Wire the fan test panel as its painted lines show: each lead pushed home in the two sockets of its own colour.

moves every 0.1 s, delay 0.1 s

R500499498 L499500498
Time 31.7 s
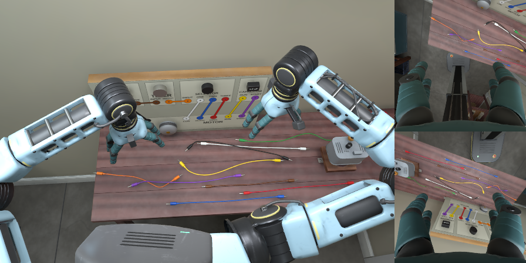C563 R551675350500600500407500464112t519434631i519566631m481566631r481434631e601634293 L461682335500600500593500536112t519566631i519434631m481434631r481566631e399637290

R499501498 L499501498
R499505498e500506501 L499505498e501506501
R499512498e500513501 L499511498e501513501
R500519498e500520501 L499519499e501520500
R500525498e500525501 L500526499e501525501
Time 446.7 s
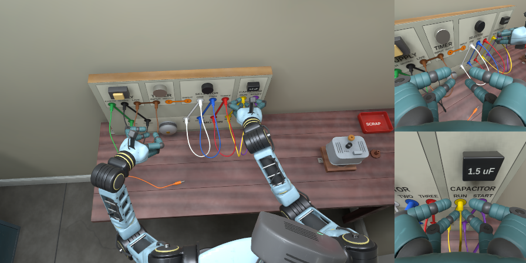C563 R544732402495541591600500505025t519479609i519521610m481510632r481492630e587758308 L465714360541542581589500455025t519520609i519479609m481483631r481517631e450760285

Rm500507499r500493499
Rm500506499r500490501
Rm500502499r500495502
Rm500500499r500498502
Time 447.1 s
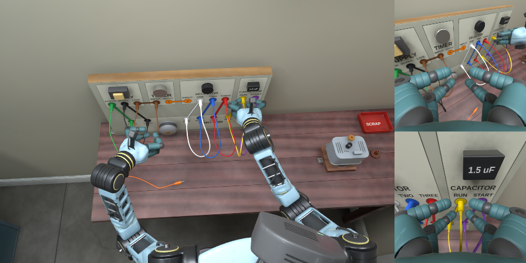C563 R544732402495541591600500505025t519479609i519521610m481518632r481484629e587759308 L465714360541542581589500455025t519520609i519479609m481483631r481517631e450760285

hold
Rm500499500
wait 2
R504487488
R509474478500499500500e502498502
R520463469500497500500e506499503
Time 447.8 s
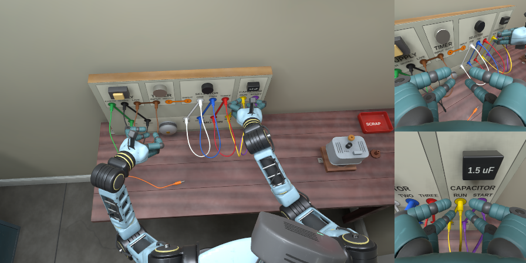C563 R545730400495541591600500505025t519479609i519521610m481517631r481483631e587759308 L465714360541542581589500455025t519520609i519479609m481483631r481517631e450760285

R533458466500494500500e512499505
R547462469500491500500e520502504
R558468475500488500500
R566477481500484500500
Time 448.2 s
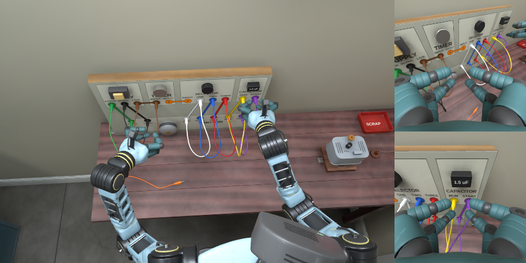C563 R553719391490541591599500511025t519479609i519521610m481517631r481483631e590759309 L465714360541542581589500454025t519520609i519479609m481483631r481517631e450760285

R570483485500482499500
R572489486500480499500
R573493485500480499500
R572497481500480499500
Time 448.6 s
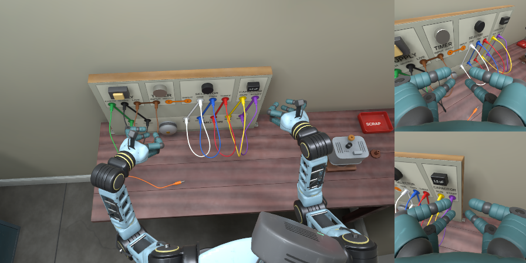C563 R573713386473541587596501529025t519479609i519521610m481517631r481483631e600760309 L465714360541542581589500454025t519520609i519479609m481483631r481517631e450760285

R571500475500482500500e543501492
R567502467500485500500e556502483
R562503462500488499500e563501473
R550502463500492499500e557500470
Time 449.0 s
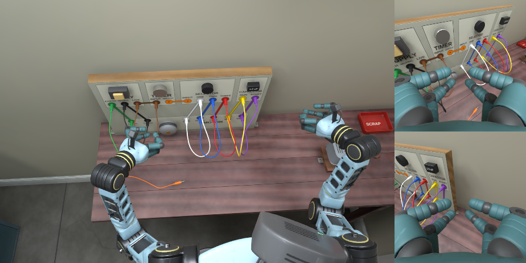C563 R595714379456542580588501548025t519479609i519521610m481517631r481483631e612761306 L465714360541542581589500454025t519520609i519479609m481483631r481517631e450760285

R537501468e545499472
R522500478e531498478
R511499488e521498485
R505499494e513498492
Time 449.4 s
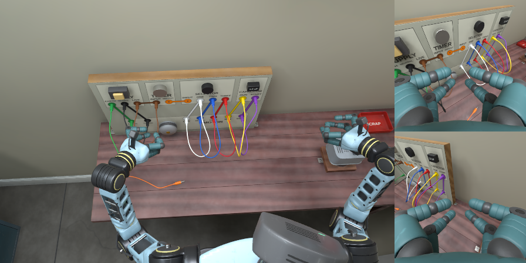C563 R608714369451542577584500554025t519479609i519521610m481517631r481483631e628761297 L466714360541542581589501454025t519520609i519479609m481483631r481517631e450760285

Re507499496
hold
hold
hold
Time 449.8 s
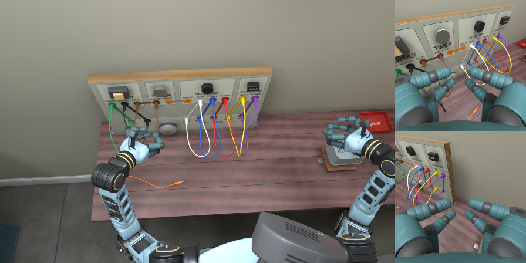C563 R610714368451542576584500554025t519479609i519521610m481517631r481483631e631761295 L466714360541543581589500454025t519520609i519479609m481483631r481517631e450760285

hold
hold
R499500499
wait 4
B498507500
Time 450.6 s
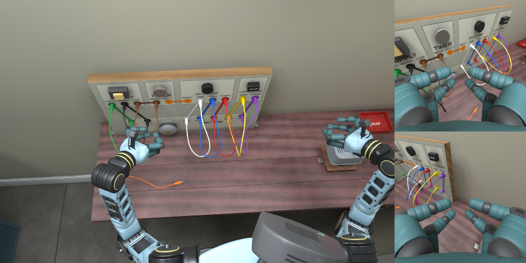C563 R609714368451542576584500554025t519479609i519521610m481517631r481483631e631761295 L466714360541543581589501455025t519520609i519479609m481483631r481517631e450760285

B496518500
B493531500
B490541500
B488550500
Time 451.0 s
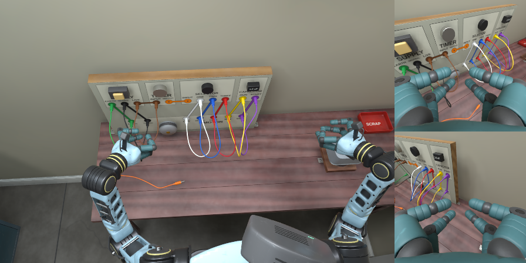C563 R601715365451542576584500554025t519479609i519521610m481517631r481483631e624761293 L457714358541543581589501455025t519520609i519479609m481483631r481517631e443760283

B486556500
B486560500
B486560500
B486557500
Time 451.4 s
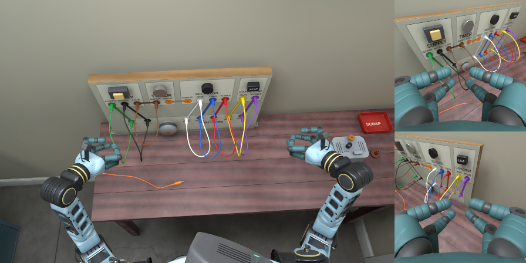C563 R575714357451542576584500554025t519479609i519521610m481517631r481483631e600761286 L431714350541542581589501455025t519520609i519479609m481483631r481517631e419760276

B487552500
B490544499
B492534499
B495523500
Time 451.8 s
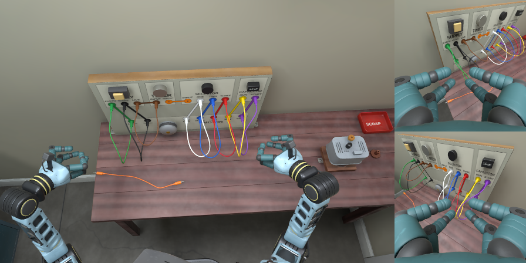C563 R553714351451542576584500554025t519479609i519521610m481517631r481483631e577761279 L409714343541542581589500454025t519520609i519479609m481483631r481517631e396760269

B498510500
hold
hold
hold
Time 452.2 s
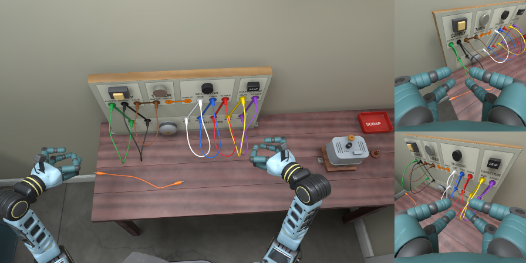C563 R550715350451542576584500554025t519479609i519521610m481517631r481483631e571761277 L406714343541543581589501454025t519520609i519479609m481483631r481517631e390760267

hold
hold
hold
hold
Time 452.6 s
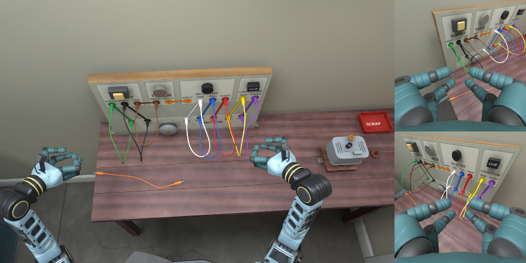C563 R550714350451542576584500554025t519479609i519521610m481517631r481483631e572761277 L406714342541542581589500454025t519520609i519479609m481483631r481517631e391760267

hold
L509510503500506500500
L517522507500512500500
L529533508500517500500
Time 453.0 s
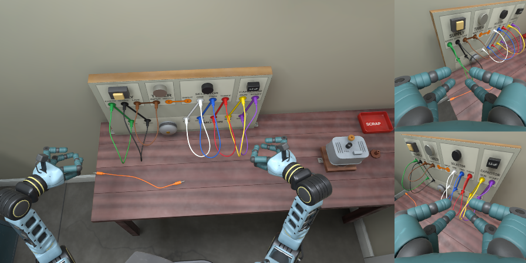C563 R550714350451542576584500554025t519479609i519521610m481517631r481483631e571761277 L408716343543543579588500452025t519520609i519479609m481483631r481517631e391760267

L538539506500520500500
L544542501500521500500
L548542496500520500500
L549541492500519500500
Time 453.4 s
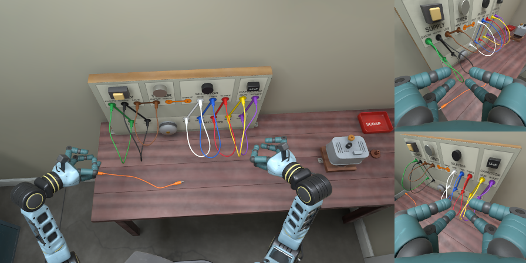C563 R550714350451542576584500554025t519479609i519521610m481517631r481483631e571761277 L420728345559543568575501434025t519520609i519479609m481483631r481517631e396765263

L551539489500518499500
L551538487500517499500
L552537485500516500500
L552537485500514500500e522509481
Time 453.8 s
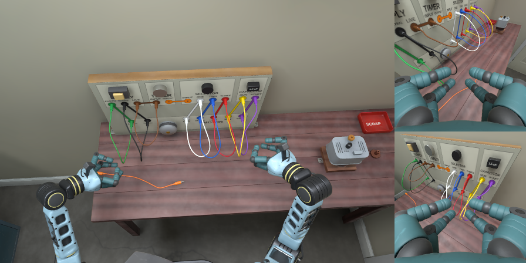C563 R550714350451542576584500554025t519479609i519521610m481517631r481483631e571761277 L436741342572542556561500421025t519520609i519479609m481483631r481517631e403769256

L553537486500514500500
L553537488500513500500
L553538490499513500500
L551540493499512500500
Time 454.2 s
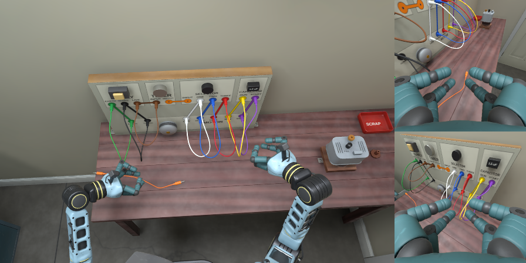C563 R550714350451542576584500554025t519479609i519521610m481517631r481483631e572761277 L454753337579542544549501413025t519520609i519479609m481483631r481517631e410772250

L550541497500511500500
L547543504500511500500
L545545510500510500500
L538548519500509500500
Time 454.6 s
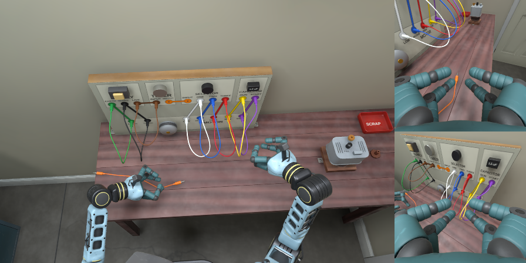C563 R550714350451542576584500554025t519479609i519521610m481517631r481483631e572761277 L472768338585542532536500407025t519520609i519479609m481483631r481517631e416773249

L531549524500508500500
L520543524500506501500
L511534519
L504522512
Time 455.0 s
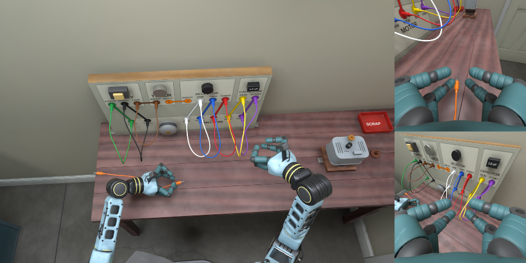C563 R550715350451542576584500554025t519479609i519521610m481517631r481483631e572761277 L480783345587542525528500404025t519520609i519479609m481483631r481517631e419772256

L501512506500500500500
L500505502500500500500e505499503
L499502501
hold
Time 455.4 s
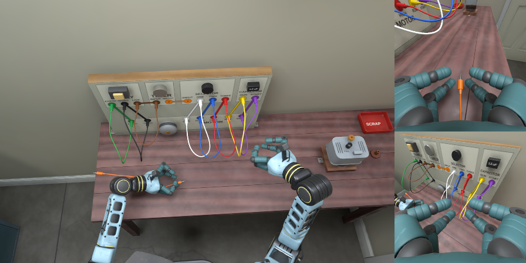C563 R550714350451542576584500554025t519479609i519521610m481517631r481483631e571761277 L481786346587543525528500404025t519520609i519479609m481483631r481517631e420772257

hold
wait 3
L498499499
hold
hold
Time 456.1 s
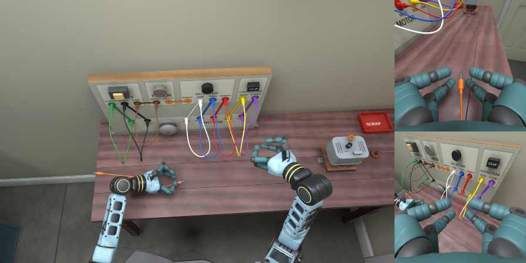C563 R550714350451542576584500554025t519479609i519521610m481517631r481483631e571761277 L481786346587543525528500404025t519520609i519479609m481483631r481517631e421772258

hold
hold
L501504498
L503509497
L503513497
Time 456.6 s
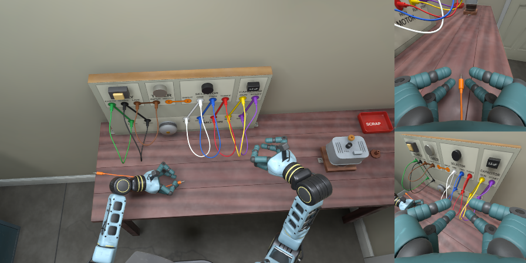C563 R550714350451542576584500554025t519479609i519521610m481517631r481483631e571761277 L481786346587543525528500404025t519520609i519479609m481483631r481517631e421772257

L502515498
L500514498
L500511499
L499507499
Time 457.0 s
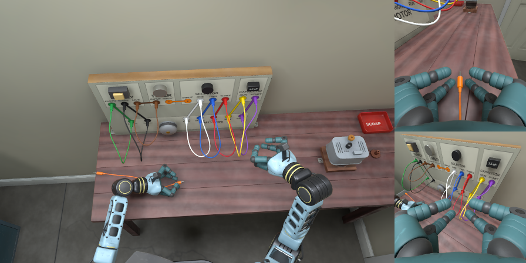C563 R550714350451542576584500554025t519479609i519521610m481517631r481483631e571761277 L481791346587543525528500404025t519520609i519479609m481483631r481517631e421772256

hold
hold
hold
Lm500499500r500492500
Lm500508500
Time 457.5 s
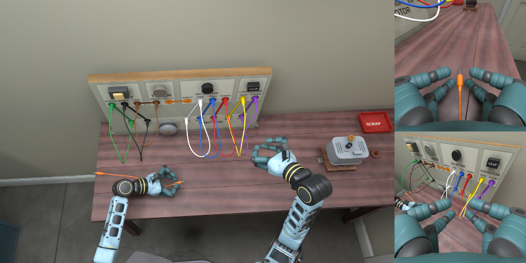C563 R550714350451542576584500554025t519479609i519521610m481517631r481483631e571761277 L481792346587543525528500404025t519520609i519479609m481483631r481517631e421772256

Lr500492500
Lr500492500
Lm500505500r500491499
Lr500490498
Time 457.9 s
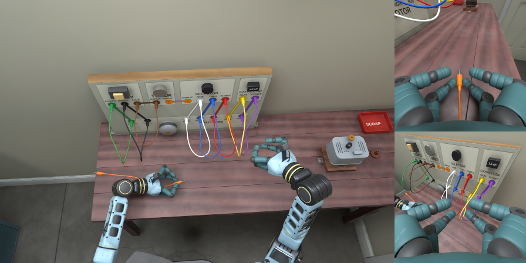C563 R550714350451542576584500554025t519479609i519521610m481517631r481483631e571761277 L481792346587543525528500404025t519520609i519479609m481486632r481511632e421772256

Lr500490496
hold
Lr500495497
Lr500498497
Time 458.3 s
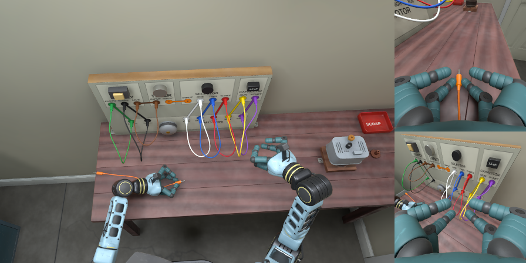C563 R550714350451542576584500554025t519479609i519521610m481517631r481483631e571761277 L481792346587543525528500404025t519520609i519479609m481485633r481509632e421772256

Lr500500498
Lr500501498
Lr500498497
Lr500496497
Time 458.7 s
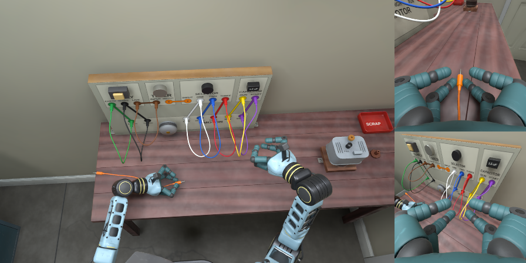C563 R550714350451542576584500554025t519479609i519521610m481517631r481483631e571761277 L481792346587543525528500404025t519520609i519479609m481487633r481512631e421772256

Lm500509497r500493498
Lm500512496r500492500
Lr500493501
hold
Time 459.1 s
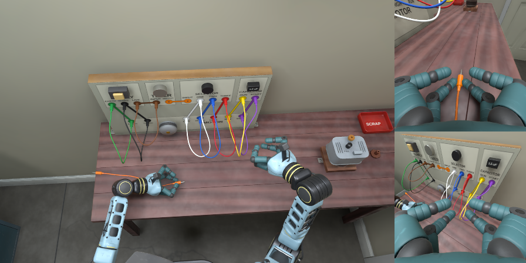C563 R550714350451542576584500554025t519479609i519521610m481517631r481483631e571761277 L481792346587543525528500404025t519520609i519479609m481487633r481511631e421772256

Lr500492500
Lr500489497
Lr500487495
hold
